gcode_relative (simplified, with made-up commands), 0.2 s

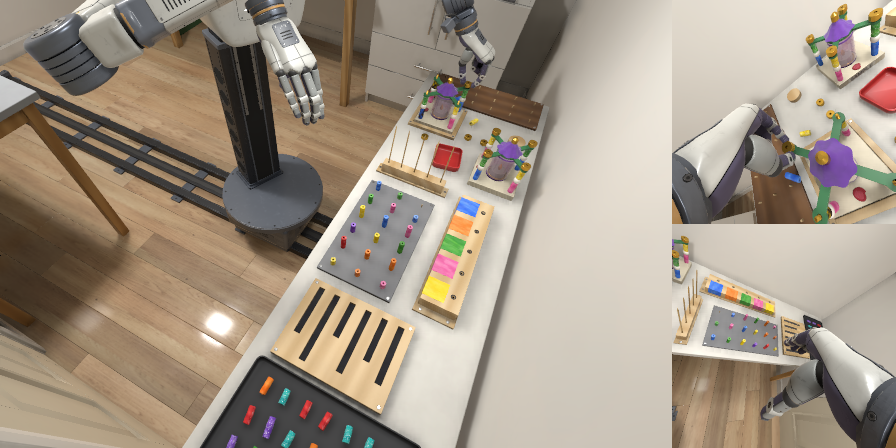R 504 -148 1089, 0 0 -100, 100 0 0, 96, tips 15 -12 123, 21 106 124, 4 106 125, -13 107 122, -28 104 102. L 512 424 918, 0 -1 -100, -92 -39 0, 7, tips 15 -32 124, 15 -62 125, 7 -45 62, -10 -42 56, -22 -42 51. Base. Camera 1014 -471 1517, -44 38 -81, 61 79 4

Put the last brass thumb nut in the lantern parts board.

T2 G91 G1 X0.1 Y-0.5 Z0.0 A0.0 B0.3 C22.7 S0.0
